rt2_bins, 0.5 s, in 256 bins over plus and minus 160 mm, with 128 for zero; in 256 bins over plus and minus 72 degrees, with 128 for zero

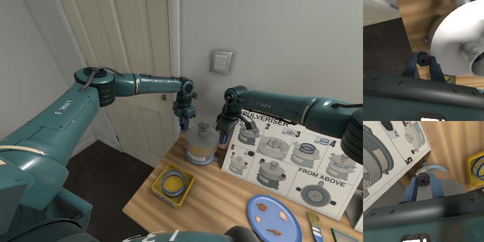R 558 16 159, 1 0 -100, -94 35 -1, 28. L 579 214 156, 0 0 -100, -51 -86 0, 28. Base. Camera 110 33 564, 74 30 -60, 38 -92 0

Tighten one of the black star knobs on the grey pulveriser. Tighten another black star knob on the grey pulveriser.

0 128 128 128 128 129 22 254 128 129 128 128 128 23 255 128 128 128
